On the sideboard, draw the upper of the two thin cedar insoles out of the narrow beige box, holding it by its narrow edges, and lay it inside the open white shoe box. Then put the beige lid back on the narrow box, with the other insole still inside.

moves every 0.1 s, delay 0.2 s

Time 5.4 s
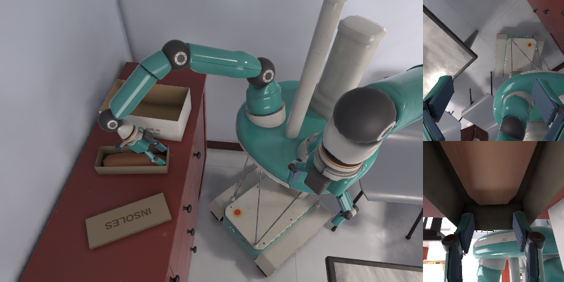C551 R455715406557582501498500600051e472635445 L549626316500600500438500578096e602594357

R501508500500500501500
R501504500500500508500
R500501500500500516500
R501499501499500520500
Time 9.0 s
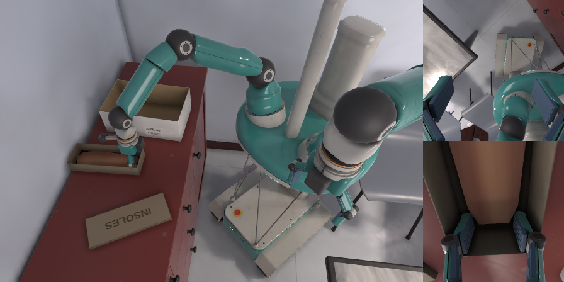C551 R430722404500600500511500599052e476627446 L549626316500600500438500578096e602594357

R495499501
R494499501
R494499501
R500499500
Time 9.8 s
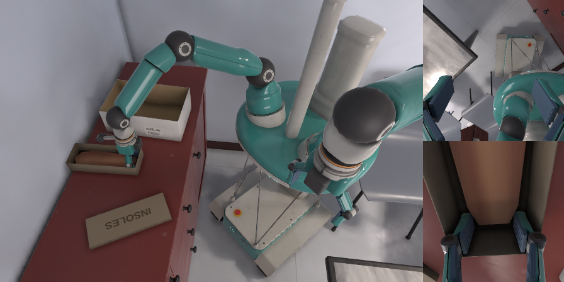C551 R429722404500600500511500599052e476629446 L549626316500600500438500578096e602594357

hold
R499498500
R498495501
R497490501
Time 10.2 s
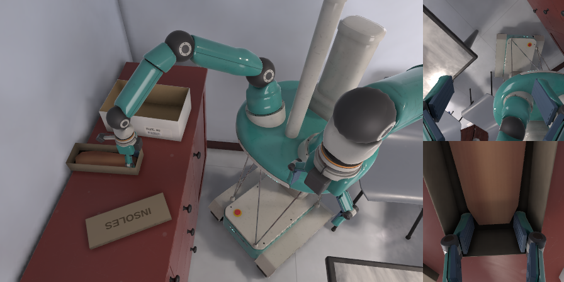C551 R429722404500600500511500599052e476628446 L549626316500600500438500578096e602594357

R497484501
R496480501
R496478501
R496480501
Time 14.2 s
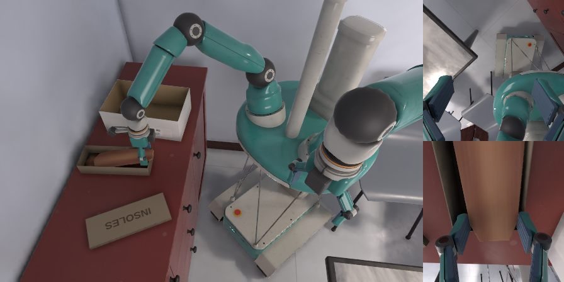C551 R443713406499600501501499600060e483617450 L549626316500600500438500578096e602594357

R511504501
hold
R504505500499500499500
hold
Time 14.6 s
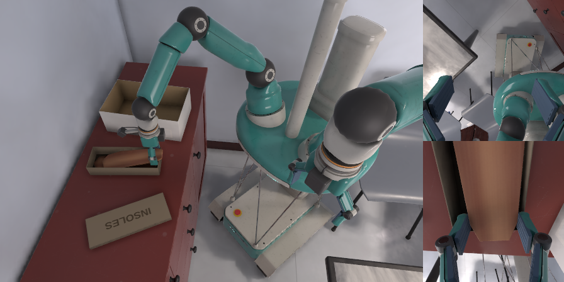C551 R449713406499600501498499600060e486613451 L549626316500600500438500578096e602594357

hold
R503500500
R502494500
R500486500
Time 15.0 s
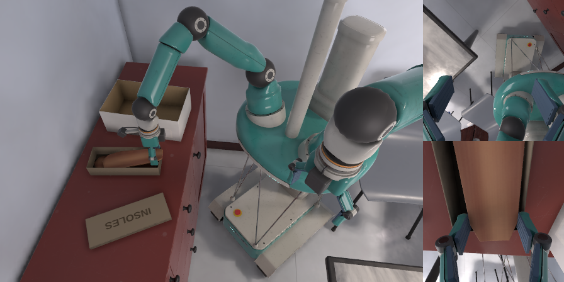C551 R449713406499600501498499600060e486613451 L549626316500600500438500578096e602594357

R499479500
R500480500
R500485500
R499492501
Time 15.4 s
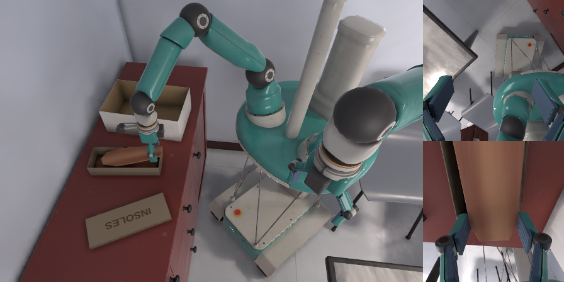C551 R449707406500600500498500600060e488611453 L549626316500600500438500578096e602594357

hold
hold
R501499500
hold
hold
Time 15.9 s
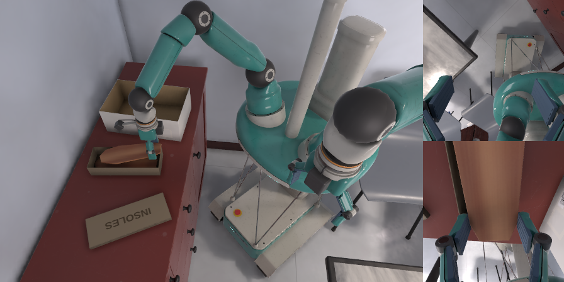C551 R449705406500600500498500600060e489610453 L549626316500600500438500578096e602594357

R500493500
R500486500
R499474501
R499465504
R502466517500502501500
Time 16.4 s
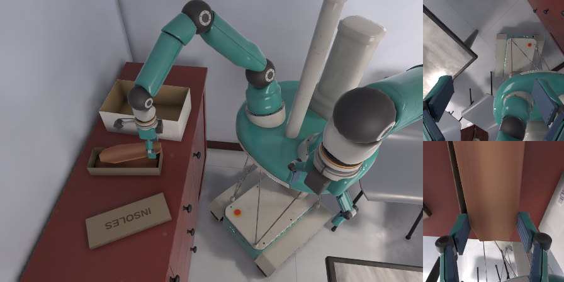C551 R449702406500600500498500600060e490609454 L549626316500600500438500578096e602594357

R506472532500504502500
R509481543501505502500
R510488548501505502500
R511491549501505503500
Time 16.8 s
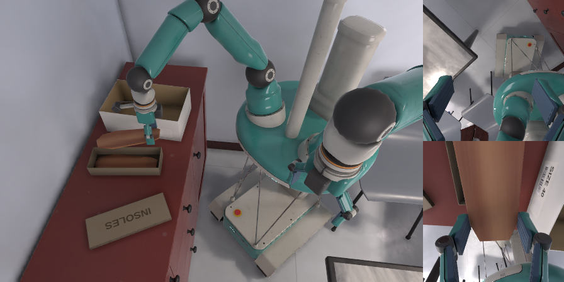C551 R450689413498600500501500600060e496602462 L549626315500600500438500578096e602594357

R511491549502505503500
R511492549502505502500
R511493548501505502500
R510497544501505502500
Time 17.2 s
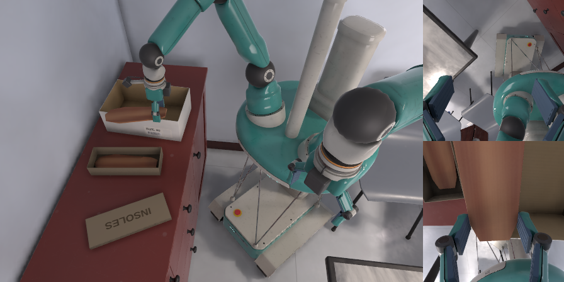C551 R454684434494600501509499600060e507596477 L549626316500600500438500578096e602594357

R508502538501505502500
R506504527501504502500
R503504515
R501503506501501501500
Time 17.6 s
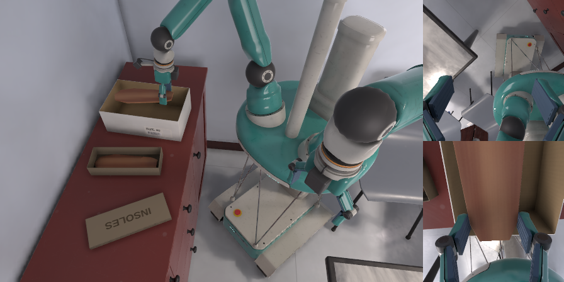C551 R458684453491600503516499599060e518593486 L549626316500600500438500578096e602594357

hold
hold
R501498500
R501499500
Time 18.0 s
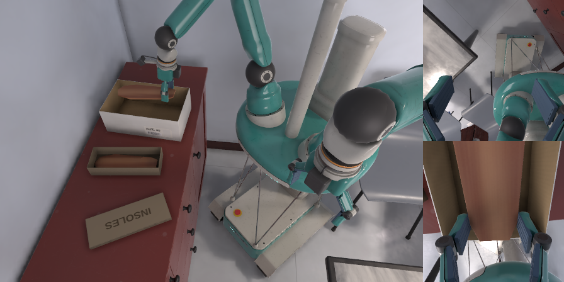C551 R459685457490599504518498598060e519593488 L549626316500600500438500578096e602594357

R500505500
R500513501
R500526501
R500538500499499500500
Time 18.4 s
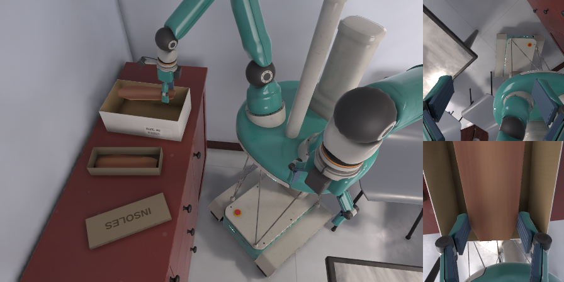C551 R459687457490599504518498598060e519593487 L549626316500600500438500578096e602594357

R500547500
R500549500
R501543500499500501500
R501535500
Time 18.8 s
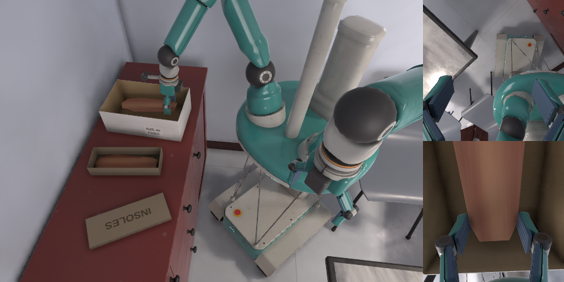C551 R459705458490599503518499598060e510596485 L549626316500600500438500578096e602594357

R501524500
R500516500
R500511500
R501508501500499500515
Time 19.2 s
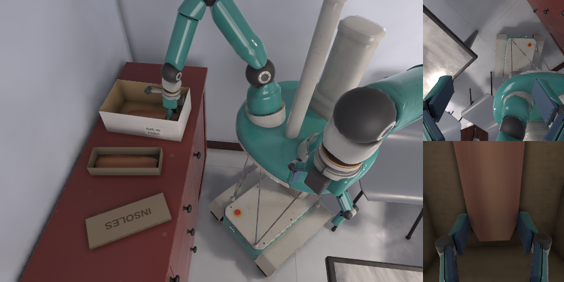C551 R459720457490599502518500598060e498602482 L549626316500600500438500578096e602594357

R501504501
hold
hold
hold
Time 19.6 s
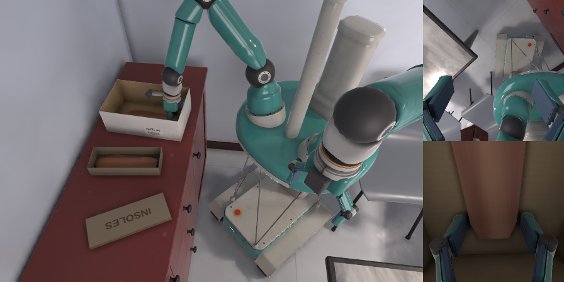C551 R459723458490599502517500599069e495604481 L549626316500600500438500578096e602594357

hold
R500492500 L496502502501499501460
R500484500 L490507504502499502460
R500471500 L480515508503498504460
R500459500 L471522511504497506500
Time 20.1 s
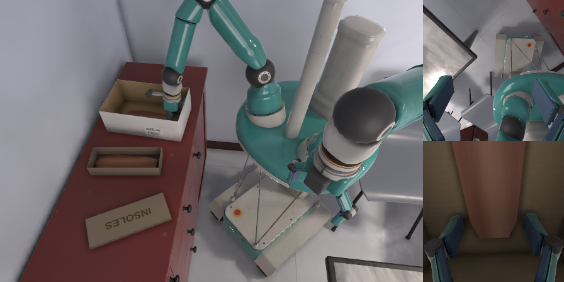C551 R459722458490599502517500599076e496604481 L548627316499600500437499578096e602594357

R500451500 L465527513506496508500
R501448500 L462529514506495509500
R500449500 L460530515506495509460
R500455501 L460531516507495509460
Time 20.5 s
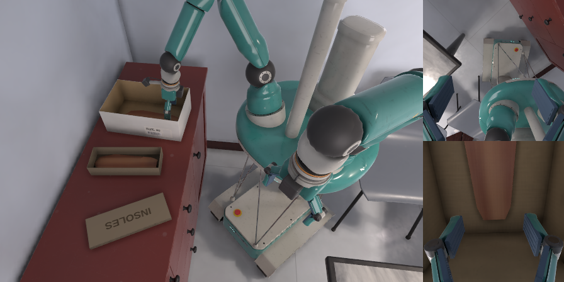C551 R459706458489599502517500599076e508597484 L537636320491599507434489575095e599595356

R500467501 L460531515507495509462
R500479500 L460530514506495509500
R500490500 L459530515506495509500
L459530515507495509500
